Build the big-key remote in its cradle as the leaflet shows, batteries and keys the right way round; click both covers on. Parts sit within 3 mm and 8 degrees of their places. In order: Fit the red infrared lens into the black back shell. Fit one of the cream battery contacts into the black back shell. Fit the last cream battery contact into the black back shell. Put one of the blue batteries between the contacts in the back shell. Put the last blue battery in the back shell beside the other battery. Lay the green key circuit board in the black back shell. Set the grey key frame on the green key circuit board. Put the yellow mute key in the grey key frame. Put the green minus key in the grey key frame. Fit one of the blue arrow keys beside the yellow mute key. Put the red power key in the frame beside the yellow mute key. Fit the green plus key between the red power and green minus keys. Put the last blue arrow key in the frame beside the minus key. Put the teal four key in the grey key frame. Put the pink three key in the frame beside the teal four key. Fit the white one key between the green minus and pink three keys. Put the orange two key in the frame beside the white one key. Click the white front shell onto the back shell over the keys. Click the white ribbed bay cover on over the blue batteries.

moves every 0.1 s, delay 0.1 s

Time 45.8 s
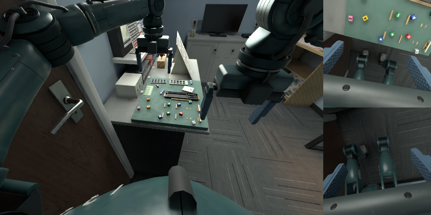C544 R542556300500600500599500487110e612512277 L492557369500600500599500489110e441514315

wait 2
B501498501
B503495503
B504492504
B505490505
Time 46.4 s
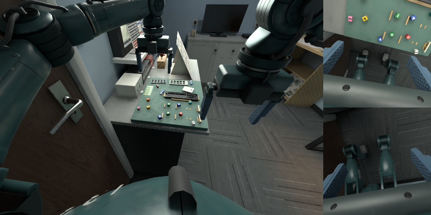C544 R542556300500600500599500487110e612512277 L492557369500600500599500489110e441514315

B507487506
B508485507
B509483508
B510481509
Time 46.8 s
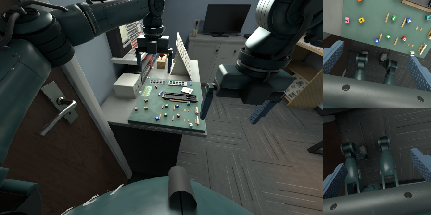C544 R542556300500600500599500487110e611512276 L492557369500600500599500489110e441514315

B512479510
B513477511
B514475512
B515473513
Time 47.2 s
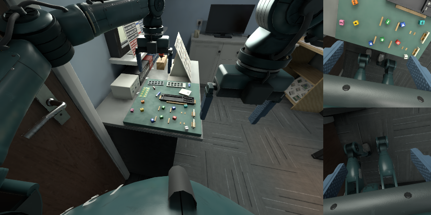C544 R542556300500600500599500487110e611512276 L492557369500600500599500489110e440514315

B515471514
B516469515
B517468515
B519467516
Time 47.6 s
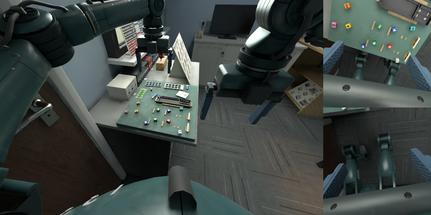C544 R542556300500600500599500487110e611512276 L492557369500600500599500489110e440514315

B519465517
B520464518
B520463518
B520463518
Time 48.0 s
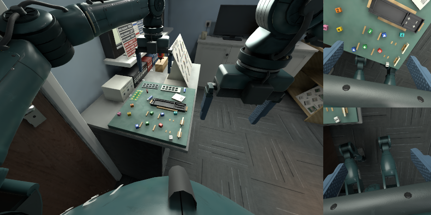C544 R542556300500600500599500487110e610512276 L492557369500600500599500489110e440514315

B521462518
B522461519
B521461519
B521461519
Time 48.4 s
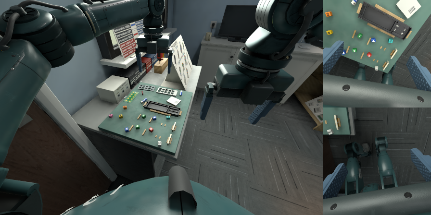C544 R542556300500600500599500487110e610512275 L492557369500600500599500489110e440514315

B522461519
B522461519
B522461519
B521462518
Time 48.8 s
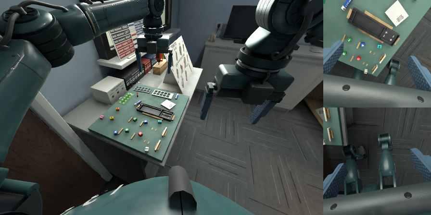C544 R542556300500600500599500487110e610512275 L492557369500600500599500489110e440514315

B521462518
B520463518
B519464518
B519465517
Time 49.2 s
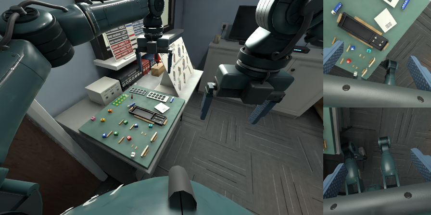C544 R542556300500600500599500487110e610512275 L492557369500600500599500489110e440514315

B519466516
B518467516
B517469515
B516470514
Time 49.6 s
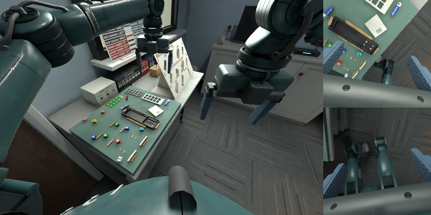C544 R542556300500600500599500487110e611512276 L492557369500600500599500489110e440514315

B515472514
B514473513
B513475512
B512478511
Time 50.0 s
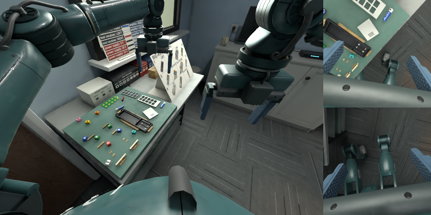C544 R542556300500600500599500487110e611512276 L492557369500600500599500489110e440514315

B512480510
B510482509
B509483508
B507486506
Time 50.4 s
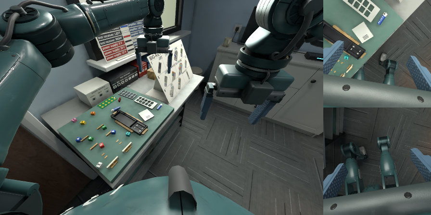C544 R542556300500600500599500487110e611512276 L492557369500600500599500489110e441514315

B506489505
B505491504
B504493504
B502496502
